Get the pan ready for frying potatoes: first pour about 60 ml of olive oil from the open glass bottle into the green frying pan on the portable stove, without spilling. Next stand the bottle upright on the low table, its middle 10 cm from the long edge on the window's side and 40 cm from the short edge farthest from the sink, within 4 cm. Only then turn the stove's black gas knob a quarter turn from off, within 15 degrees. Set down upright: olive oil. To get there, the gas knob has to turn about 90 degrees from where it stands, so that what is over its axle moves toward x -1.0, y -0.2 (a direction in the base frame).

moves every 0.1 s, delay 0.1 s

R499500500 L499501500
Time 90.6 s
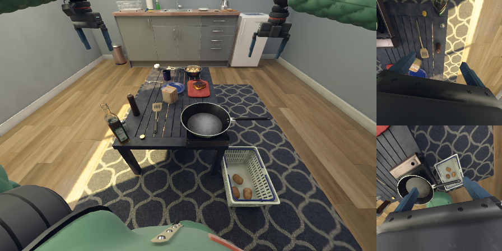C546 R590555415500600500598500479110e655519311 L398547417500600500402500521110e331516313

L498505499498499499500
L495511497495496498500
L492520494490493497500
L489528492486491496500
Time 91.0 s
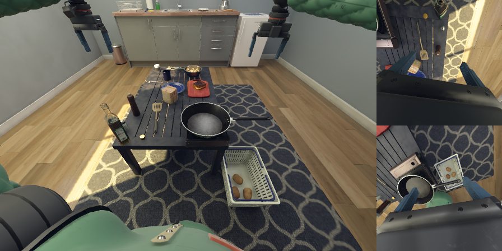C546 R590555415500600500598500479110e655519311 L397550416502600495401503517110e330517313

L488534490483488495500e500508504
L486539488481487495500e500509505
L486541487480486494500e499511504
L486543486479485494500
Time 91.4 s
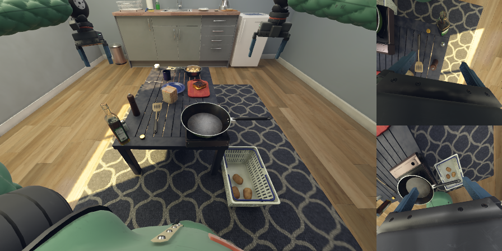C546 R590555415500600500598500479110e655519311 L392565411512595470401512497110e330521315

L487544486479486494500
L488546486479486494500
L489548486479485494500e498517503
L489549485479485494500e498517503
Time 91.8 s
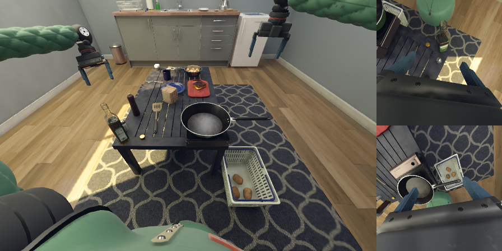C546 R590555415500600500598500479110e655519311 L387584405530579447406516471110e329529316

L491550484480486494500e498518503
L492554483480486494500e498521503
L495554482481486494500e499520504
L498555480481486494500e499520503
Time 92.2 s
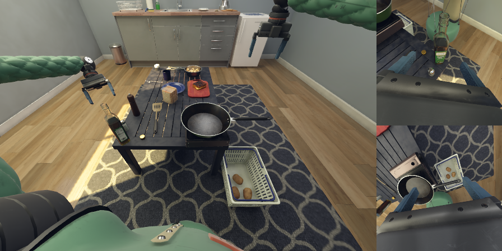C546 R590556415500600500598500479110e655519311 L383606398549557434416511447110e328538318

L502549480483488495500e497524500
L506541481486491496500e496524497
L509530483490493497500e496518496
L510521485494495498500e494516492
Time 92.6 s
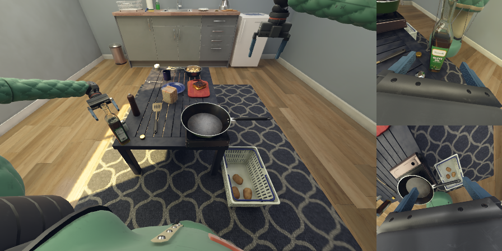C546 R590556415500600500598500479110e655519311 L386626389563537432426502433110e327548318

L507512490497497499500e495510493
L503506496e497504495
hold
hold
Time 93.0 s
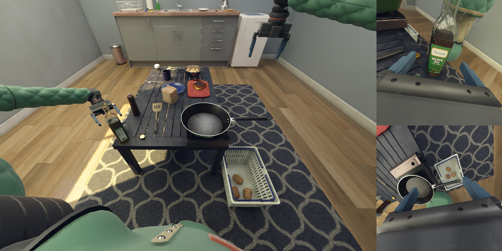C545 R590552418500600500598500479110e656516314 L389627389566533433429500430110e326549319

hold
hold
hold
L499502500
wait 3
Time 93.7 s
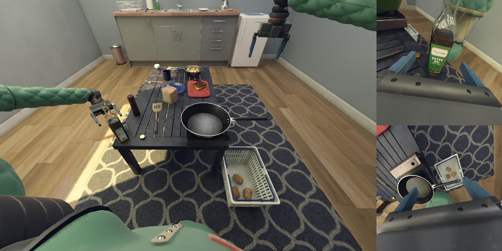C545 R590552418500600500598500479110e656516314 L388627389566533433429500430110e326549319

L504504496499499499478e497506496
L510507490e493509489
Re502500498 L516511483500499500500e491512485
Re502499498 L521512479e491513483
